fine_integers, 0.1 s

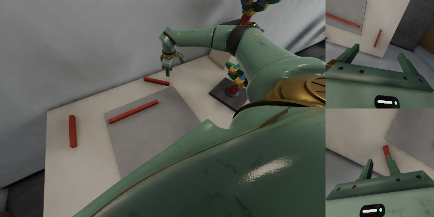R 552 -386 109, 7 -12 -99, -56 81 -14, 40. L 471 249 440, 0 0 -100, 0 100 0, 110. Base. Head -34 59. Camera 117 -39 574, 43 -29 -85, -57 -82 0
55245,-38601,10856,-9225,29626,-2146,4025,47064,24924,43984,37,-31393,-4,11000,0,0,0,-6006,10240

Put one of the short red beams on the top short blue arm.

57961,-34916,9021,-9919,29202,-2376,4025,47054,24929,43979,36,-31388,12,11000,-3,-1,1,-6004,10237
